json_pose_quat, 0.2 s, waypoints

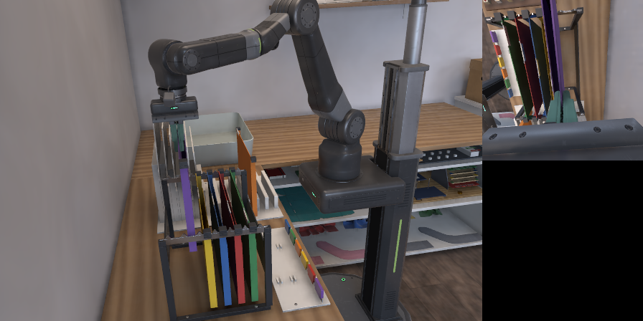R 605 247 413, 0 0 -100, 100 0 0, 2. Base. Camera 592 1194 766, -14 -91 -40, -98 17 -5
{"arm": {"position": [0.605, 0.247, 0.413], "rotation": [0.000, 0.709, 0.705, 0.000], "gripper": 0.002}, "base": [0.000, 0.000, 0.000]}

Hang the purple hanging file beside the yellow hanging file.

{"arm": {"position": [0.605, 0.247, 0.359], "gripper": 0.000}}
